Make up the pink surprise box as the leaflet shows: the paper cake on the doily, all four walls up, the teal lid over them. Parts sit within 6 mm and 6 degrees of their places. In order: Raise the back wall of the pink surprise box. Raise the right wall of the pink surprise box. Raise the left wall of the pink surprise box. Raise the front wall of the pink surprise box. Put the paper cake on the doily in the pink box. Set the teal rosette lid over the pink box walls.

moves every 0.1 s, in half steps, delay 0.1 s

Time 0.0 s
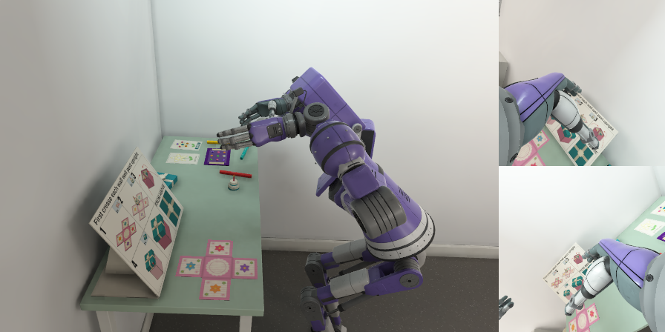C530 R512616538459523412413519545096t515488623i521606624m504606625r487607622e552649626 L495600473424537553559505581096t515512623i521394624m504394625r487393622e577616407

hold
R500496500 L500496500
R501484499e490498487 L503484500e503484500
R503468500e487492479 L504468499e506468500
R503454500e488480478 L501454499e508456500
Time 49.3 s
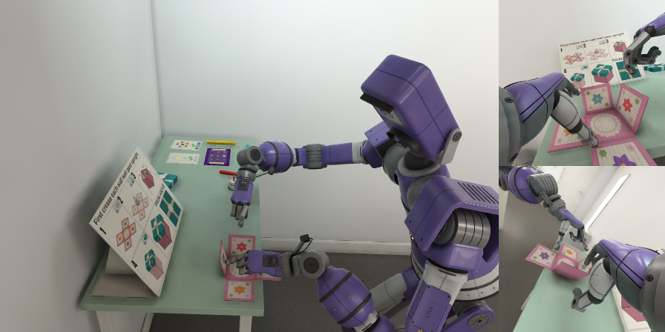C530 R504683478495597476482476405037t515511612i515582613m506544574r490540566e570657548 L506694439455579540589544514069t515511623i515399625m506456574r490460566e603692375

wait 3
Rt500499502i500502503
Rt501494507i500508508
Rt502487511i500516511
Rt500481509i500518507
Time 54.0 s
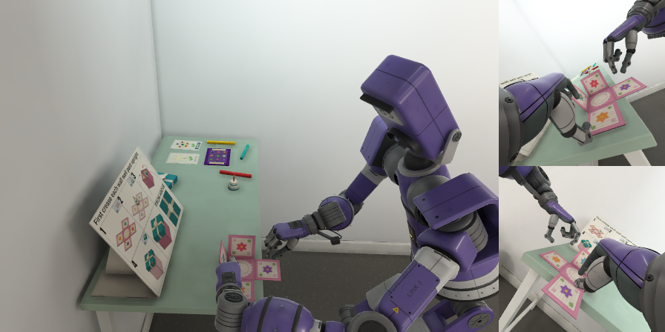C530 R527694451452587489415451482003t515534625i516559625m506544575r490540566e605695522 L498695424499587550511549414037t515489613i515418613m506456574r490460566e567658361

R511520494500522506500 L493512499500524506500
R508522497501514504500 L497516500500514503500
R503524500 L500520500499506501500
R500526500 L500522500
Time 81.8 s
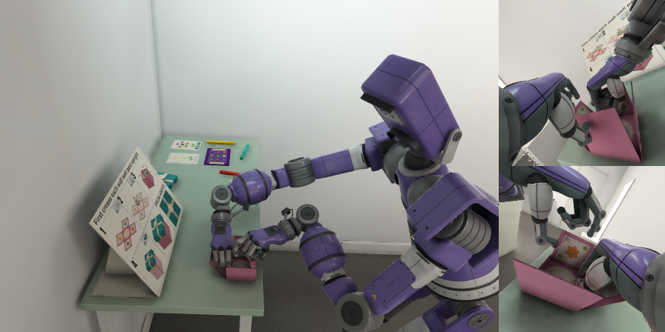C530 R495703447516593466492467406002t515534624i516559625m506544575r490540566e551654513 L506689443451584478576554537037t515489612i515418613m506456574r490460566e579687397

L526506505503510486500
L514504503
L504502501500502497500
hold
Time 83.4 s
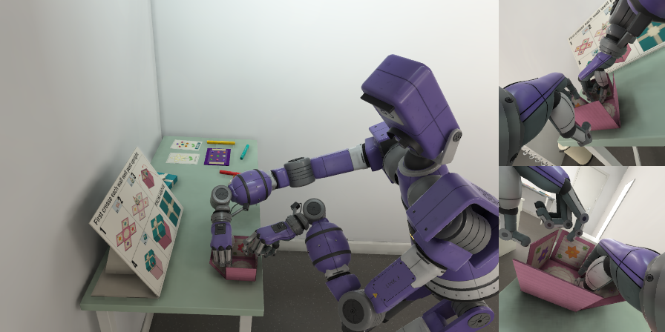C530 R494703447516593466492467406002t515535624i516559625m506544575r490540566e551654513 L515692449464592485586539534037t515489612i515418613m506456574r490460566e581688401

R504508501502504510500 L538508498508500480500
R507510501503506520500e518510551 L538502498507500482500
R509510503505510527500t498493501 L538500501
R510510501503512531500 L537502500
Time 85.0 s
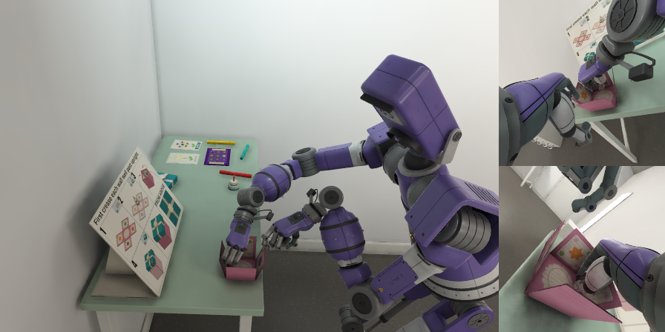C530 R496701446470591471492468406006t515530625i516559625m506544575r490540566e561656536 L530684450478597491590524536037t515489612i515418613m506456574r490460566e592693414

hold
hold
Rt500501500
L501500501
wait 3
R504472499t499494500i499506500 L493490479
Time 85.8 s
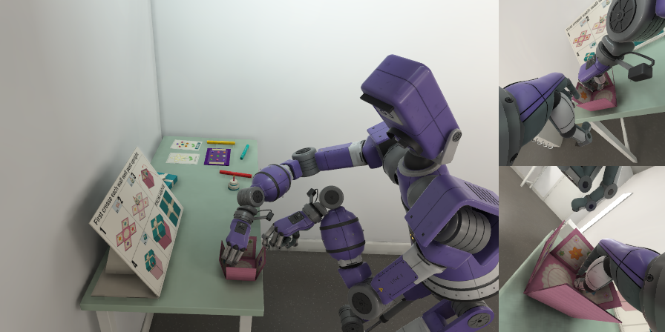C530 R496701446470591471492468406002t515534624i516559625m506544575r490540566e561656536 L530684450478597491590524536037t515489612i515418613m506456574r490460566e592693414

R508442500t499489500i499511500 L483480458500502500500
R511414500t500484500i500516500 L480478452499514496500
R514404503t501487500i500514500e492450523 L481484462499526493500e481494459
R510410521503510500500i500508500e500444534 L480486466496532493500e474490447
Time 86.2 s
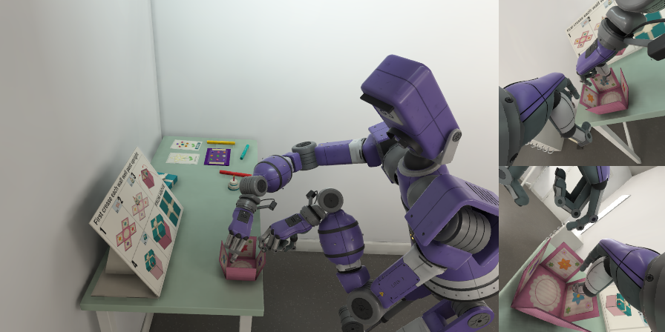C530 R498687447470591471492468406022t515521625i515572626m506544575r490540566e560651539 L527681442479597492593522529037t515489612i515418613m506456574r490460566e590692410

R506432545506520503500t500496500 L478488468494532492500e475490451
R504462574509526503500 L477490469494532492500e480490458
R501488596510528501500 L477492472496534493500e484490459
R500500606510530501500 L474492472494534494500e480484449
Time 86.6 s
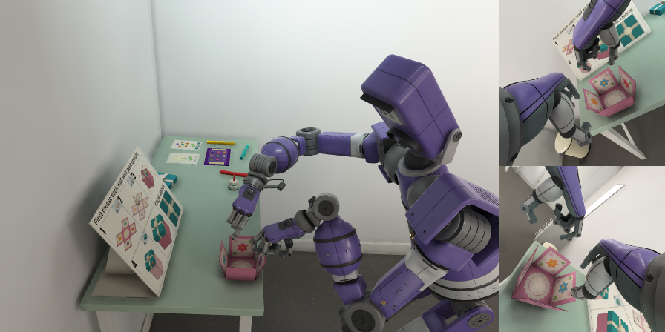C530 R499675459464592481478472406030t515516625i515577625m506544575r490540566e563641548 L522678435483598493598517505037t515489612i515418613m506456574r490460566e585690400

R500504606510530501500 L473494473494534494500e475478439
R500506606510530501500 L473496473493534493500e478476445
R498506605510530501500 L473498473493532493500
R497506606511530500500 L471498475494534494500
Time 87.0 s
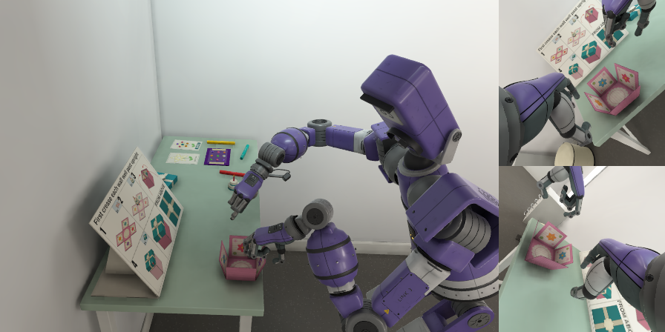C530 R499675483461592496458478412030t515516625i515577625m506544575r490540566e575637560 L517677429486599492597512479037t515489612i515418613m506456574r490460566e580686389

R498510605511528500500 L471500475493534496500
R498510608511530500500 L470500476493534496500
R498508605510528498500 L470500479493532496500
R497508609511530497500 L469500478491532497500
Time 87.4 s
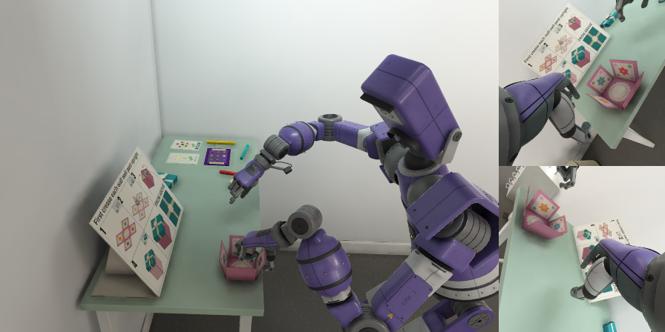C530 R499677506462592512439485422030t515516625i515577625m506544575r490540566e586634568 L510677424487599490589507454037t515489612i515418613m506456574r490460566e577682381

R496510605511530497500 L470502479491532497500
R497510606511530497500 L469504481490534499500
R497510606511528497500 L469504481492532500500
R497510609510530496500 L470506482494524500500
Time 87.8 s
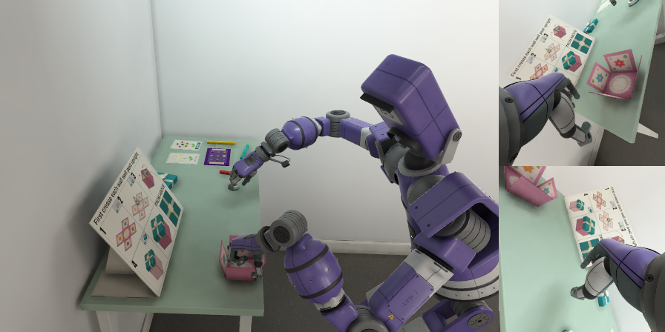C530 R498679533469591529422493438030t515516625i515577625m506544575r490540566e595631573 L503678419486598486573501431037t515489612i515418613m506456574r490460566e573676375

R497510606510528496500 L476504485497512500500
R497512606510528496500e511486506 L486504492
R495510602508524494500 L494500497
R497506581506514497500 L500500500500500500500
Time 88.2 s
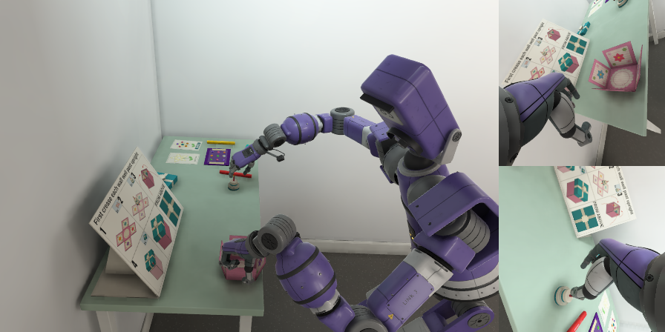C530 R498681554478590539412499453030t515516625i515577625m506544575r490540566e598629574 L499678417485598486569500427037t515489612i515418613m506456574r490460566e572674374

R499504552
R499502527
R500502511
hold
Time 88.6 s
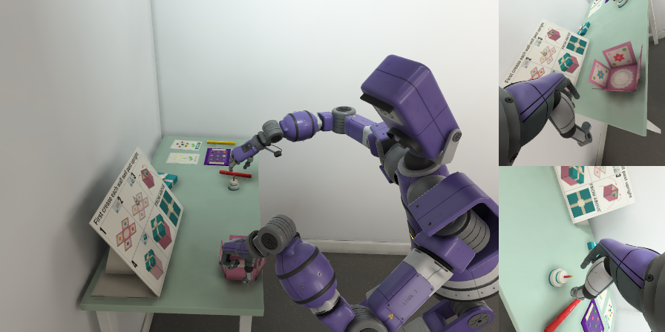C530 R498682564480589541410500457030t515516625i515577625m506544575r490540566e599628574 L499678417485598486569500427037t515489612i515418613m506456574r490460566e572674374

R500500500
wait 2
R496516501
R489532503
R484546504
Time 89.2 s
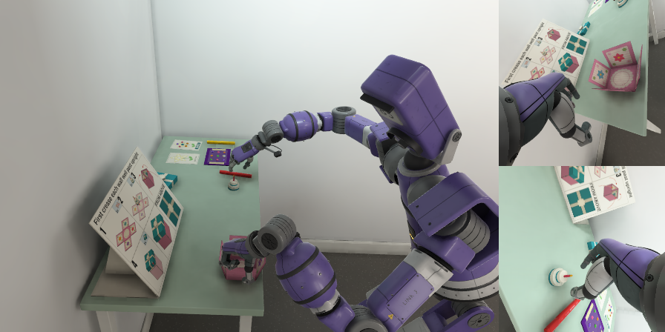C530 R497683564480589541410500457030t515516625i515577625m506544575r490540566e599629574 L500678417485598486569500427037t515489612i515418613m506456574r490460566e572674374

R484550504
R487554504
R489552506
R492538503
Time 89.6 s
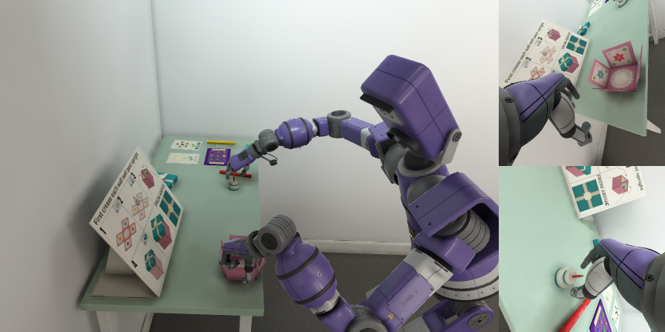C530 R494694565481589541410500457030t515516625i515577625m506544575r490540566e595633572 L499678417485598486569500427037t515489612i515418613m506456574r490460566e572674374

R496522501
R499510499
R500502500
hold
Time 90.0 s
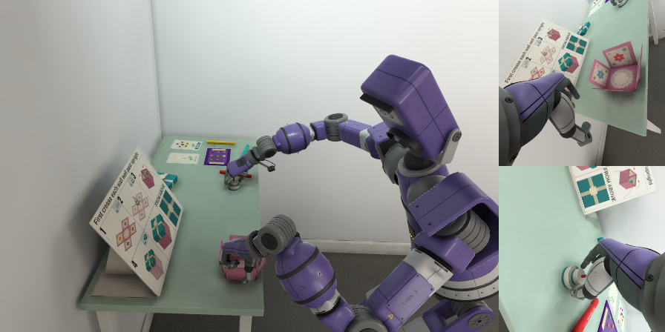C530 R493700566480589541410500457030t515516625i515577625m506544575r490540566e593635571 L499678417485598486569500427037t515489612i515418613m506456574r490460566e572674374

hold
Rt500506500i500495500
hold
Rt500506500i500495500
Rt500505500i500495500
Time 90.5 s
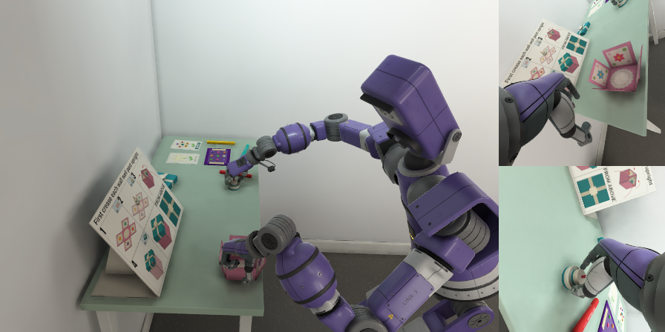C530 R493700566480589541410500457023t515521625i515573625m506544575r490540566e593635571 L499678417485598486569500427037t515489612i515418613m506456574r490460566e572674374

Rt500504500i500495500
Rt500505500i500495500
Rt500499500i500495500
Ri500495500
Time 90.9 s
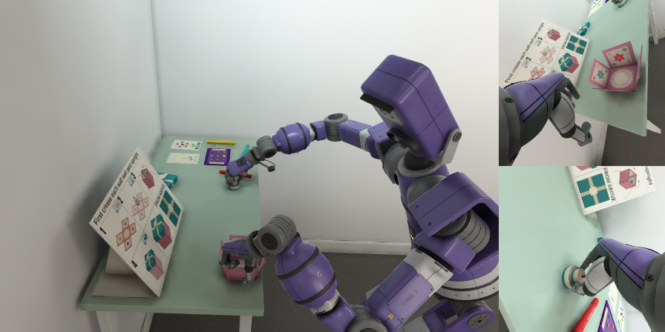C530 R493700566480589541410500457017t515524625i515568626m506543575r490540566e593635571 L499678417485598486569500427037t515489612i515418613m506456574r490460566e572674374

Rt500505499i500496499m500500499
Rt500510498i500496498m500500497r500500497
R501492499
R503478494i501494499m500500497r500500497
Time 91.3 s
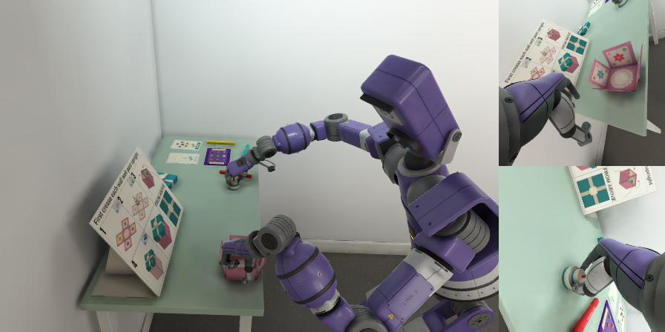C530 R493700566480589541410500457016t515525624i515567625m506544573r490540564e593635571 L499678417485598486569500427037t515489612i515418613m506456574r490460566e572674374

R505460474500498500500m500500497r500500497
R509444445500494500500t501506499i501492499m500500497
R512442422500486500500m500500497r500501498
R512450408500480500500
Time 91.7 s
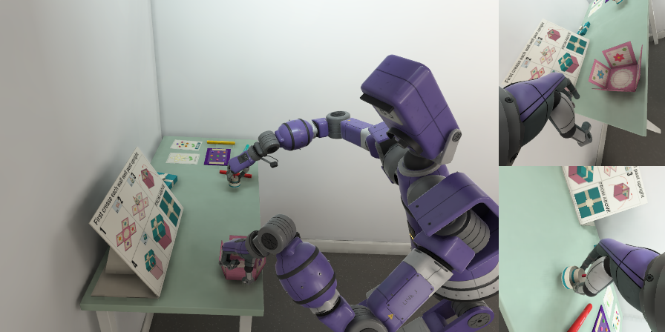C530 R495690558479589540411500454015t515526624i515567626m507544569r490540561e595633572 L499678417485598486569500427037t515489612i515418613m506456574r490460566e572674374

R512462402499478499500m500500498r500501498
R510468398499478499500e483494495
R509474397500476500500
R509478397500476500500
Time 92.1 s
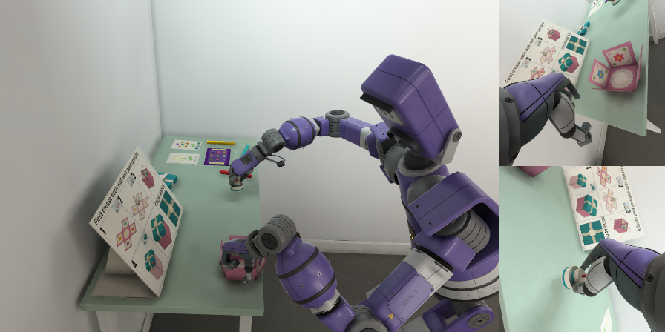C530 R497682536473589536420500440015t515525624i515567626m507544567r490541559e593631572 L499678417485598486569500427037t515489612i515418613m506456574r490460566e572674374

R509482397500476500500
R509482397500478500500
R509484394499478499500
R506484397499476499500e452504472
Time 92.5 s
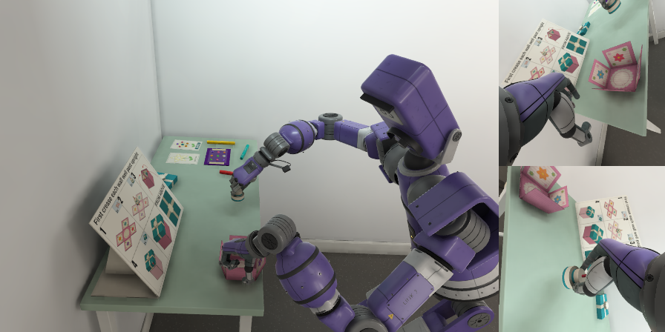C530 R499678513467589531432500427015t515525624i515567626m507544567r490541559e586633568 L499678417485598485569500427037t515489612i515418613m506456574r490460566e572674374

R507484398499476499500
R509484394500476500500
R509486394500478500500
R509488397500478500500
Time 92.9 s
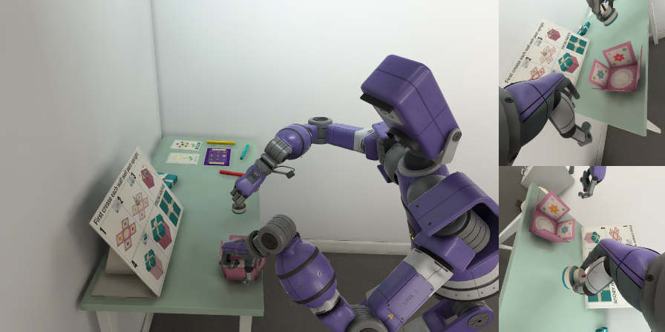C530 R500674491462589525446500416015t515525624i515567626m507544567r490541559e575635561 L499678417485598485569500427037t515489612i515418613m506456574r490460566e572674374

R510494398499476501500
R512500397499476501500e451506447
R512510399500480500500e453506443
R512518397500484500500
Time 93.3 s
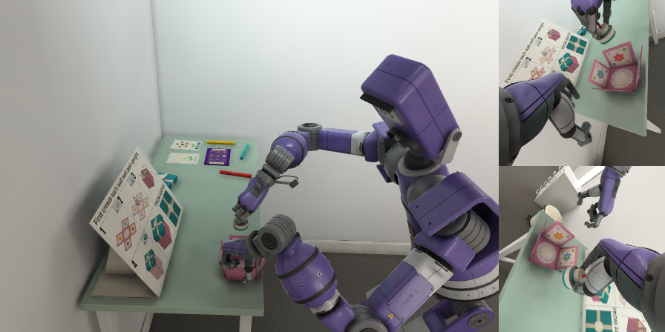C530 R502673468458589518461500408015t515525624i515567626m507544567r490541559e564637550 L499678417485598485569500427037t515489612i515418613m506456574r490460566e572674374

R512520414499490499500
R509514439
R504506467
R503504486
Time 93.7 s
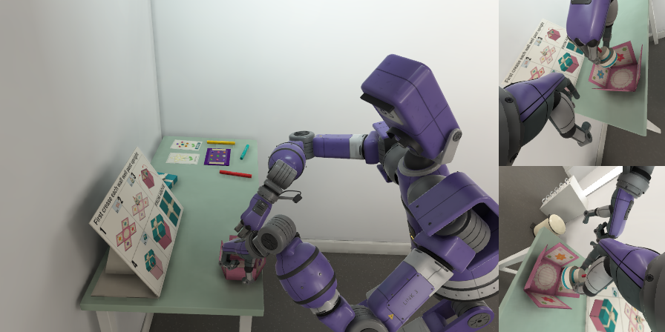C530 R504677451458589515466500406015t515525624i515567626m507544567r490541559e555640538 L499678417485598485569500427037t515489612i515418613m506456574r490460566e572674374

R500502494
hold
hold
hold
R500514500
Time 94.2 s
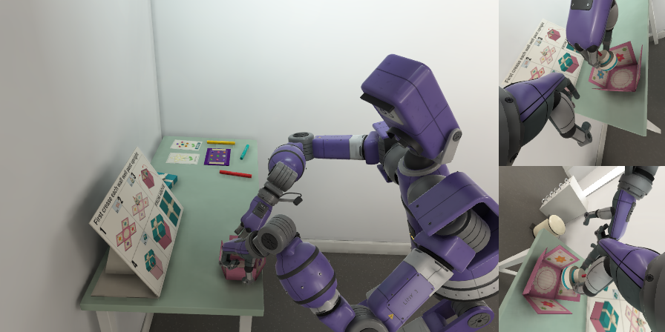C530 R504677450458589515466500406015t515525624i515567626m507544567r490541559e555641536 L499678417485598486569500427037t515489612i515418613m506456574r490460566e572674374

R500530497
R500546497
R499554499
R500560500
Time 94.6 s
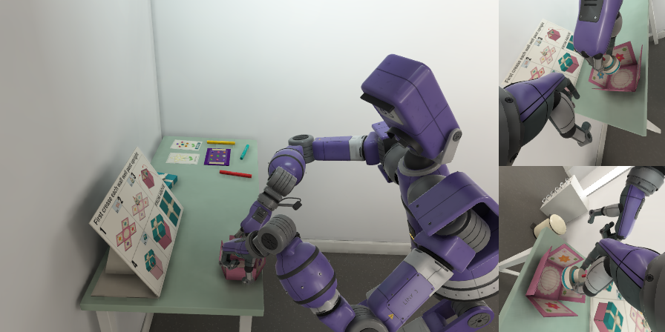C530 R504683450458589515466500406015t515525624i515567626m507544567r490541559e555644536 L499678417485598486569500427037t515489612i515418613m506456574r490460566e572674374

R500556500
R500550500e507518499
R500540500
R500528500
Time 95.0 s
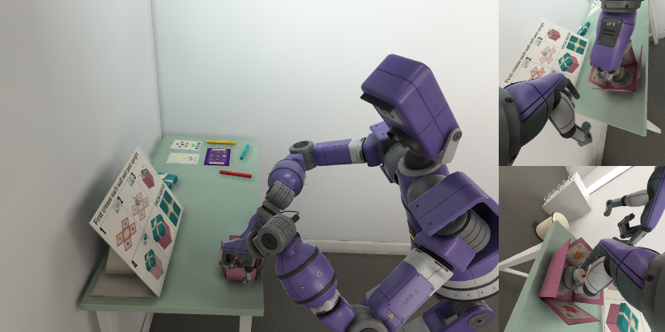C530 R504695450458589515466500406015t515525624i515567626m507544567r490541559e557650535 L499678417485598486569500427037t515489612i515418613m506456574r490460566e572674374

R501518501
R500508500
hold
R500502500
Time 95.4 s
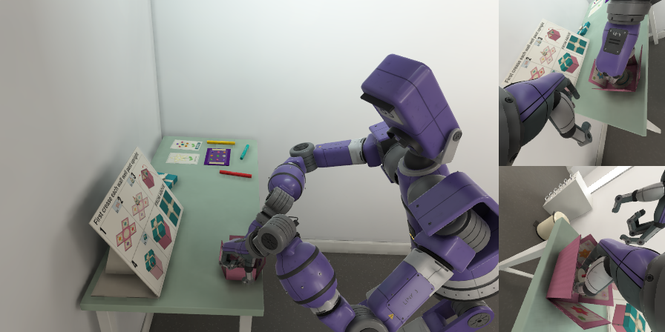C530 R504699450458589515466500406015t515525624i515567626m507544567r490541559e558651535 L499678417485598486569500427037t515489612i515418613m506456574r490460566e572674374

hold
Rt501505499i501495498
Rt500502500i500498500
R500500500t500499500i500501500
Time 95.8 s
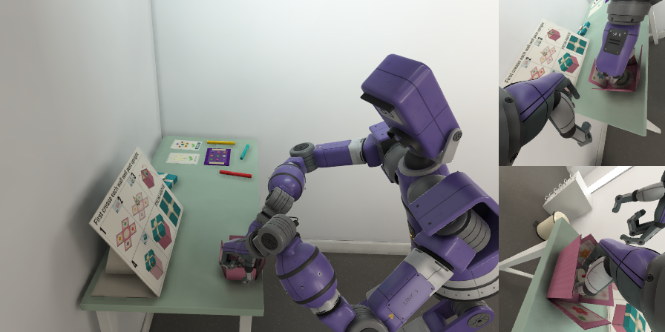C530 R504699450457589515466500406015t515525624i515567626m507544567r490541559e558652535 L499678417485598486569500427037t515489612i515418613m506456574r490460566e572674374

Rt500499500i500501500
Rt500498500i500502500
Rt500498500i500503500
Rt500495500i500507500m500500501r500500501
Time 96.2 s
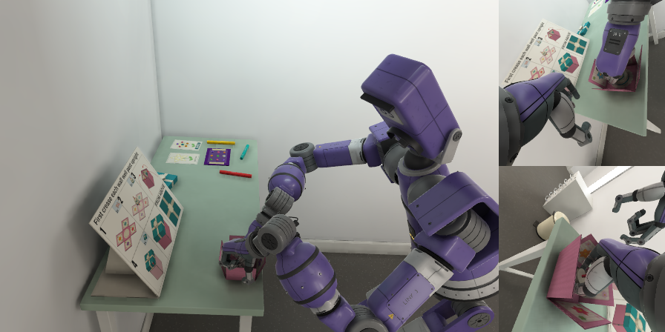C530 R504699450458589515466500406018t515523625i515569626m507544567r490541559e558652535 L499678417485598486569500427037t515489612i515418613m506456574r490460566e572674374

Rt500490500i500511500m500500504r500499504
Rt500489500i500511500m500500506r500499505
Rt500493500r500500505
Rm500500503r500500503
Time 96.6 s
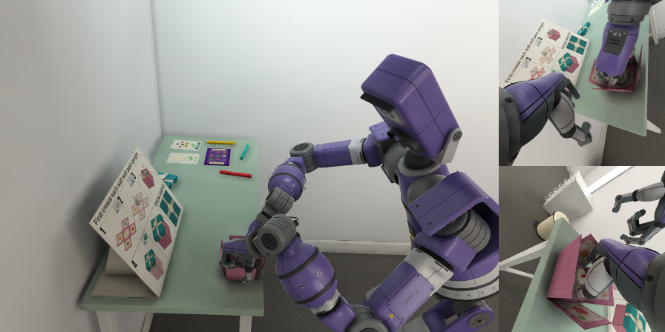C530 R504699450458589515466500406034t515513625i515581626m507543572r490540563e558652535 L499678417485598486569500427037t515489612i515418613m506456574r490460566e572674374

hold
Rm500500501r500500501
R500498500
R500494500
R501478501
R504462504501498501500
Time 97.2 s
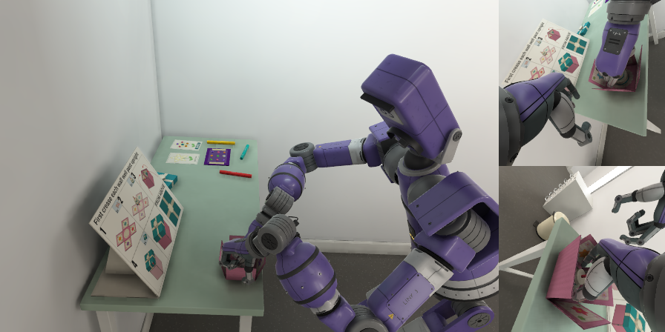C530 R504698450458589515466500406037t515511625i515583626m507543574r490540566e558651535 L499678417485598486569500427037t515489612i515418613m506456574r490460566e572674374

R507448507500490500500 L496500504
R509446508500482497500 L493502510501500499500
R507452510499472496500 L489504517
R509464511499464496500 L486506523501500499500
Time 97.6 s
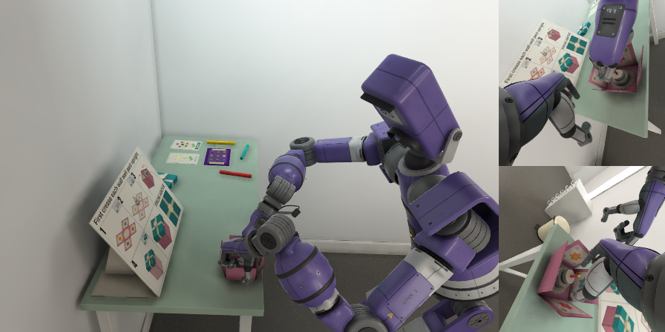C530 R505689451457589512473500404037t515511625i515583626m507544574r490540566e557646538 L499678418485598486569500427037t515489612i515418613m506456574r490460566e571674375

R509474511499462496500 L485506524501500499500
R510476513500462494500 L486506523503500497500
R512478517501462496500 L485506521
R514480517501462496500 L485508521501500499500
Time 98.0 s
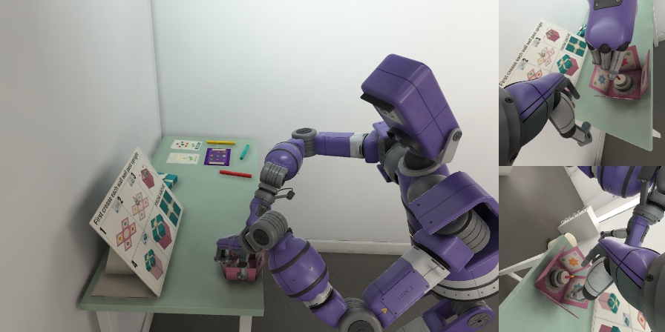C530 R508682453458591498504500400037t515511625i515583626m507544574r490540566e559638544 L495680423487598488569500427037t515489612i515418613m506456574r490460566e568673380

R517486520500462494500 L485508521501500499500
R517490520500462494500 L485508521503500497500
R517496522501462496500 L485510521
R520500522501462496500 L485512521503500500500
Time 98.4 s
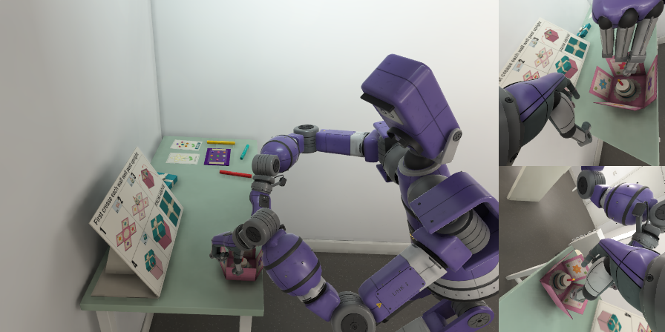C530 R511679457463592489529500404037t515511625i515583626m507544574r490540566e560637546 L492681428489599489569499428037t515489612i515418613m506456574r490460566e566672383

R520504522501462496500 L485512521503500500500
R519508521503462497500e497498497 L486514520501498499500
R517510520503462497500 L486518517
R516512521503464497500 L487520513
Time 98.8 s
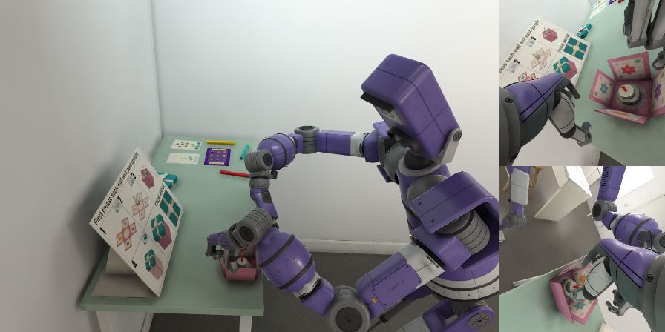C530 R516680461470593480555500416037t515511625i515583626m507544574r490540566e560638546 L489684432490599490569500428037t515489612i515418613m506456574r490460566e565672386

R520528522503476497500 L492520509
R520540520501488499500 L496520504
R509538508 L503522506
R494530494 L510522510
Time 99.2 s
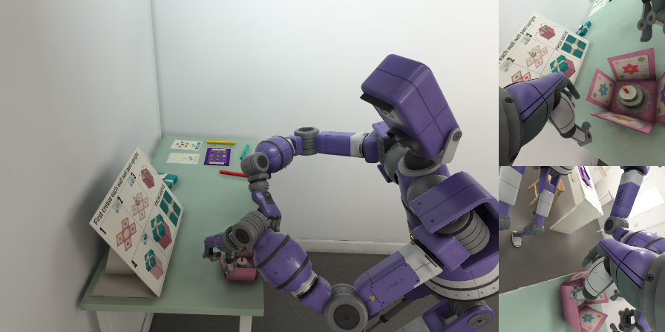C530 R520685465475594476569500428037t515511625i515583626m507544574r490540566e561640546 L487689434490599490570500428037t515489612i515418613m506456574r490460566e565673388

R480518480 L521516521
R470508471 L530508529
R470502471 L530502529
R477500478 L526502522e506506497
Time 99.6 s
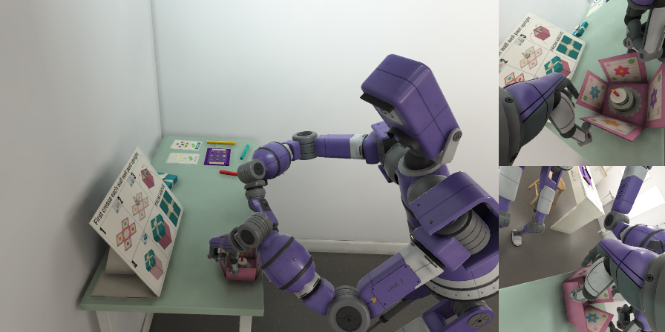C530 R516689462475594476569500428037t515511625i515583626m507544574r490540566e559643542 L491692438490599490570500428037t515489612i515418613m506456574r490460566e567676389

R483500483 L519500518e501500490
R486500486 L514500514e498498490
R489500492 L511498511
R491500494 L507500507
